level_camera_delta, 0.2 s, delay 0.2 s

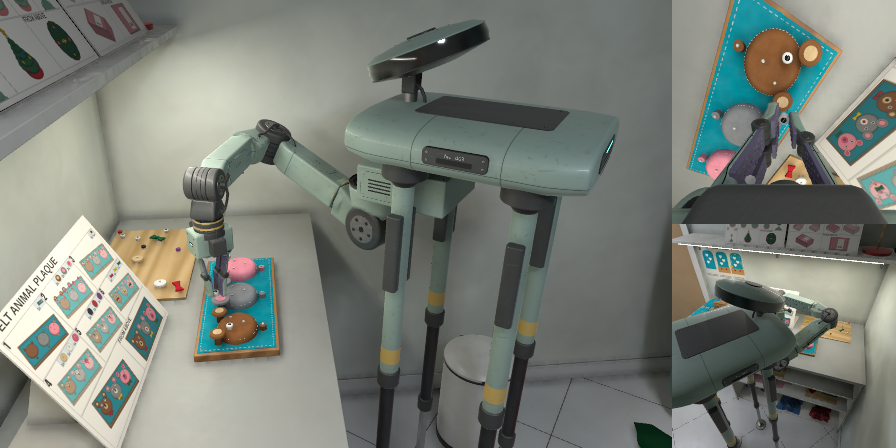R -264 644 1031, -1 100 1, -81 0 -59, 12. Base. Camera 752, 0 43 90, 100 -1 0

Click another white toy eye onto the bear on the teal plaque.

R532517479499500499494 B500500500
